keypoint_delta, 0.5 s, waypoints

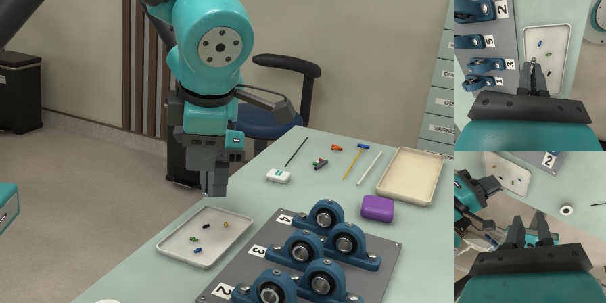R -15 282 674, -3 95 31, 5 31 -95, 24. L 7 414 830, 4 91 -42, -74 31 60, 5. Camera 521, 3 38 93, 100 -7 0

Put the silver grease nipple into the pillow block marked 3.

R511568568499465550498485559 L492491524494469443498481470
